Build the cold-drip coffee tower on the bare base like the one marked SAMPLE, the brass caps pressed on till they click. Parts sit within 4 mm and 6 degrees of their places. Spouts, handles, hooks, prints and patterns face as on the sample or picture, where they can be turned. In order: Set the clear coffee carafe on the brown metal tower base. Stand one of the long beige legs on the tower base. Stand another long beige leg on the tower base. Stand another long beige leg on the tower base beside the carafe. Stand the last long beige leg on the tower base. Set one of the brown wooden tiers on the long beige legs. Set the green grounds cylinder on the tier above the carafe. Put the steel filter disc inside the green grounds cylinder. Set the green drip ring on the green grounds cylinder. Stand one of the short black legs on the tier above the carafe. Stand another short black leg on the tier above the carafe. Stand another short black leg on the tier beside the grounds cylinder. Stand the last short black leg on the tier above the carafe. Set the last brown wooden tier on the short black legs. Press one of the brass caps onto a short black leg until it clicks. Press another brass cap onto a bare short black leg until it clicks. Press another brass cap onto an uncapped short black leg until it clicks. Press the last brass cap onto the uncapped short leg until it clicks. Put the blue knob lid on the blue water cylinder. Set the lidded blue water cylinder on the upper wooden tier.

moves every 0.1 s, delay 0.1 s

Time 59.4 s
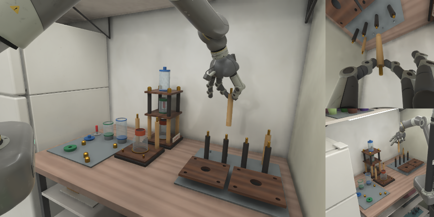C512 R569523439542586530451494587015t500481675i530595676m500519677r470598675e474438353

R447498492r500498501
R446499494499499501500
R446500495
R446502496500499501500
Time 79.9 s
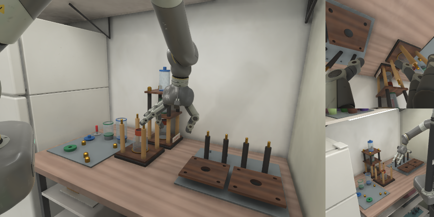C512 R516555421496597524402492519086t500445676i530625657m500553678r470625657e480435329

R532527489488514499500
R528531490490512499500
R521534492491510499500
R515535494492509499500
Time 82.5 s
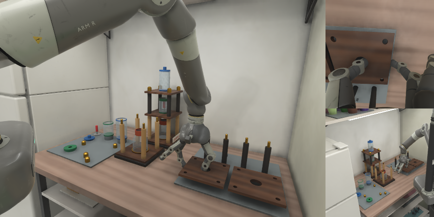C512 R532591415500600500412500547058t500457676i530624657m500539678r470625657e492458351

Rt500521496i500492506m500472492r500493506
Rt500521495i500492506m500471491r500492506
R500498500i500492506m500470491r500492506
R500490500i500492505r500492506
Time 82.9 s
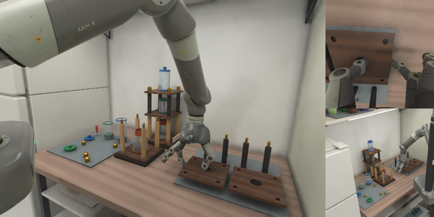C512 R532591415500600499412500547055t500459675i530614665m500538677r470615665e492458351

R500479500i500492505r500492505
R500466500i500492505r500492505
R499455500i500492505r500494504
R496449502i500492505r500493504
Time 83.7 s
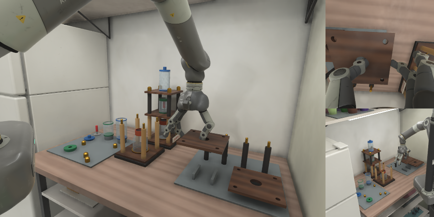C512 R529559417500600500412500547055t500459675i530597675m500538677r470601674e482442346

R475470517
R470477520
R466482523r500497501
R462488526
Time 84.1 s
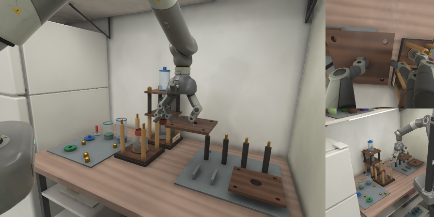C512 R517547426500600500412500547055t500459675i530595676m500538677r470597675e474435348

R459493528
R456498529
R455500530500501500500
R455501530
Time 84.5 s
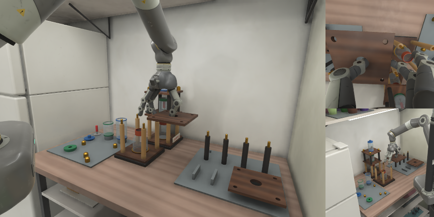C512 R499545439500600499412500547055t500459675i530595676m500538677r470595676e468433354

R455501530e491505520
R455501530
R456501530
R457501529
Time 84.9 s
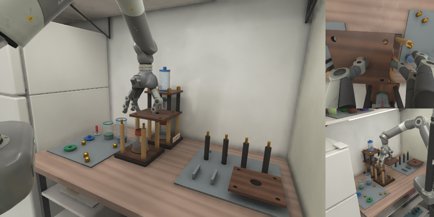C512 R479545453500600499412500548055t500459675i530595676m500538677r470595676e464435363

R461503526
R472507519
R482510512500500500500
R491509505
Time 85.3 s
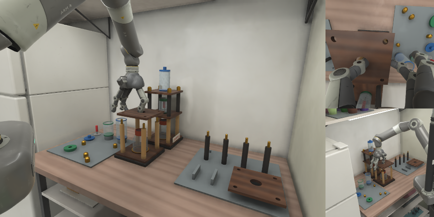C512 R465548463500600499412501548055t500459675i530595676m500538677r470595676e459439373

R498505502
R500502500
hold
hold
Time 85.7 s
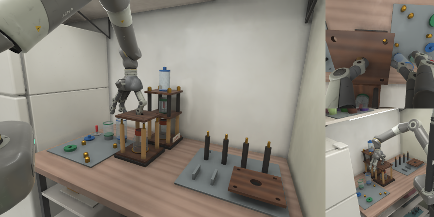C512 R463550465500600499412500548055t500459675i530595676m500538677r470595676e459440375

hold
R500500499500500499500
R501501499
R500502499
R501503499
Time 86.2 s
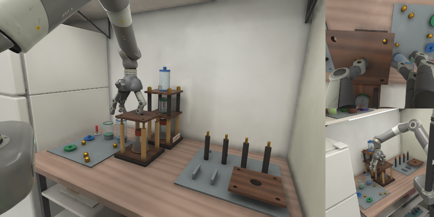C512 R463551464500600499412501548055t500459675i530595676m500538677r470595676e458440375

R501503499
R500504499
R500504499
R500504500
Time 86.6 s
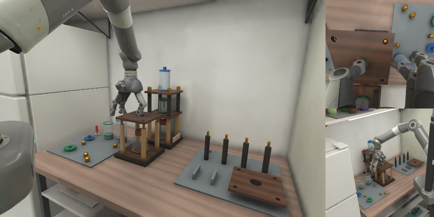C512 R463552464500600499412501548055t500459675i530595676m500538677r470595676e459441375

R500504500
R500505500
R500505500
R500505500
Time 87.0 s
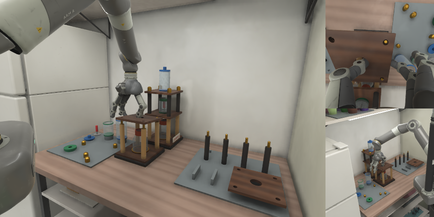C512 R463555464501600499412501548055t500459675i530595676m500538678r470595676e459442376

R500505500
R500504499
R500504499
R500504500
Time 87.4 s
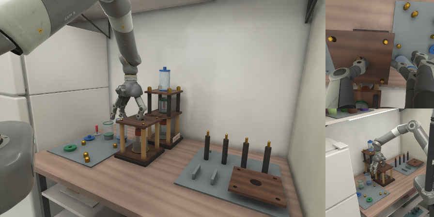C512 R463557464501600499412501548055t500459675i530595676m500538677r470595676e460443377

R500505500
R500505500
R500506499
R500500500
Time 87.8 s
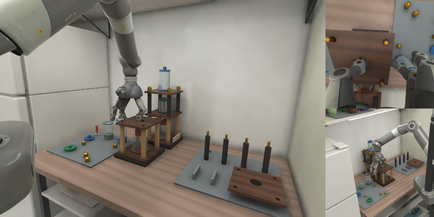C512 R463559464501600499412501548055t500459675i530595676m500538677r470595676e460443377

hold
hold
hold
hold
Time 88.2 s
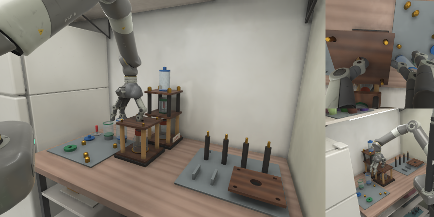C512 R463559464501600499412501548055t500460675i530595676m500538677r470595676e460443377

hold
Rt500519496m500471493
R500500499t500509498m500486497
Rt500499500m500499500
Rt500498500m500501500
R500500500t500497500m500502500
Rt500497500m500503500
R500498500t500493500i500510495m500507500r500510495
R500490500t500494500i500517491r500519489
R500482500t500496500i500517490r500520488
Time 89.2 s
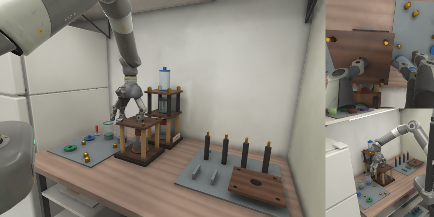C512 R463558464501600499412501548065t500455675i530597675m500543678r470597675e460443377

R496479503500502500500i500516489r500518488
R492480508501504500500i500514490r500511492
R483488515501506499500i500511492r500507494
R475497521501509499500i500506495r500503497
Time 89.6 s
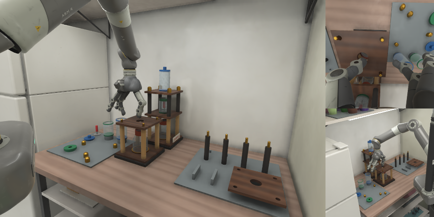C512 R462550466501600500413501550072t500451675i530618662m500547678r470621660e457440376

R467505528502513499500r500505496
R464510532503516498500i500502498
R463513532503518498500r500504497
R463514531503518499500r500501499
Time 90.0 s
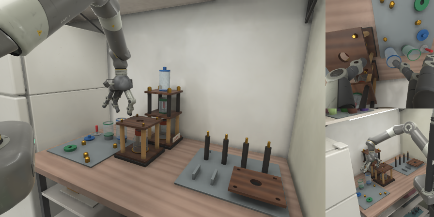C512 R449551478503600502425501566072t500451675i530622660m500547678r470624658e450444385

R464514532503518498500
R464514532504517498500
R463515531504515499500r500502498
R467516528503513499500
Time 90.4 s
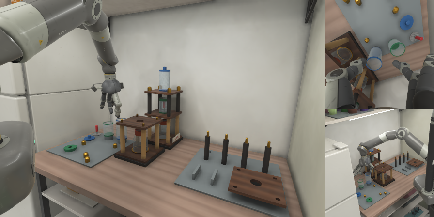C512 R433557492507600505446500584072t500451675i530623659m500547678r470623659e438454397

R477516521502509499500
R487516512502505499500
R495511505
R499506501
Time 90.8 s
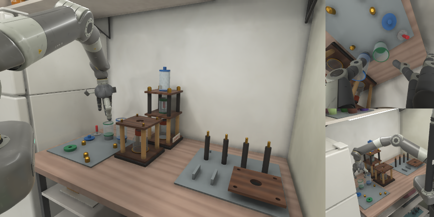C512 R422565502509599506459498591072t500451675i530623659m500547678r470623659e429464405

hold
hold
hold
hold
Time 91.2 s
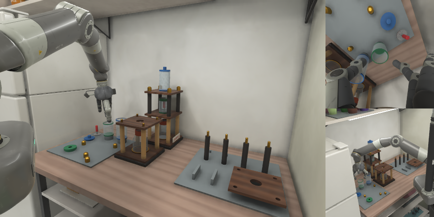C512 R422566503509599507459498591072t500451675i530623659m500547678r470623659e429465406

R500509500500500501500
R499518500
R500520500
R499516500
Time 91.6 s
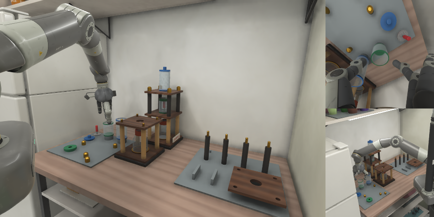C512 R422569503508599507459497591072t500451675i530623659m500547678r470623659e430467406

R500509499
R500503500
hold
hold
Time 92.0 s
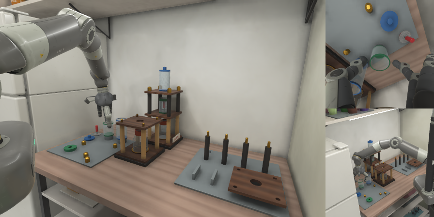C512 R422575503508599507459497591072t500451675i530623659m500547678r470623659e430469407

R501503500t500504500i500502498m500496500r500502498
R501505500t500505500m500495500
R501504500
Rt500505500m500495500r500502498
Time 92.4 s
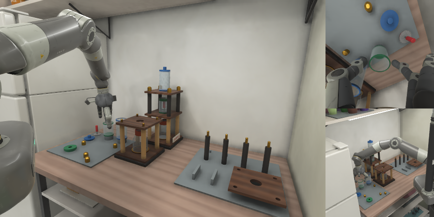C512 R422576503508599507459497591066t500454675i530622659m500543678r470622659e430470408

R500500499t500505500m500495500
hold
Rt500505500m500495500
Rt500504500m500495500
Rt500500501m500500501
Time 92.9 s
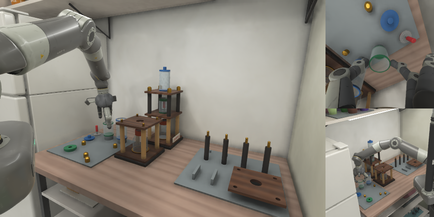C512 R422576503508599507459497591055t500460676i530622660m500538678r470622660e430470408

Rt500505499i500502498m500492498r500502498
Rt500511498i500498502m500483496r500498502
Rt500516496i500494505m500476493r500494505
R500498500i500492506r500492506
R500490500t500517496i500492506m500476493r500492506
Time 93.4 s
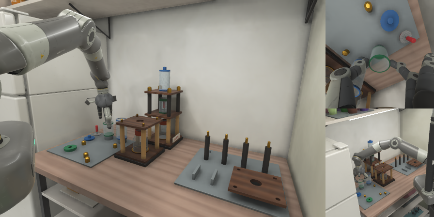C512 R422576503508599507459497591052t500461676i530619662m500536678r470619662e430470408

R500480500i500494504r500493505
R500469499500499500500i500498501m500476494r500492505e504486493
R502459499
R505456497500499500500i500503498r500495503
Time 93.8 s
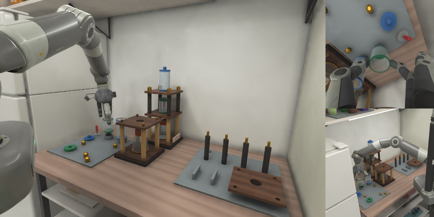C512 R422568503508599507458497591051t500462675i530606672m500536678r470609669e430466406

R507456494500498500500r500494503
R511458490500497500500
R516459487i500503498r500495502
R521462483499498500500r500495502
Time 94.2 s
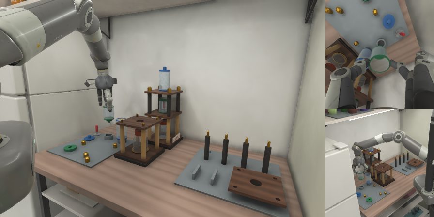C512 R425549500508599508456497590051t500462675i530605672m500536678r470602673e432455400

R525467480499497500500r500495502
R529475477500497500500
R531480475499498500500
R533485473499498500500
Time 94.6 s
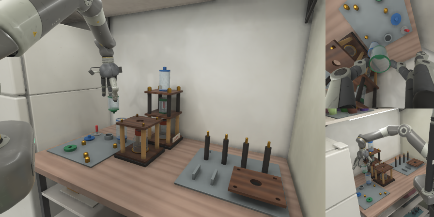C512 R436535491508599508452497588051t500462675i530605672m500536678r470596675e437443390

R535489472499497500500
R538492469499497500500
R540493467500497500500
R541495467500497500500
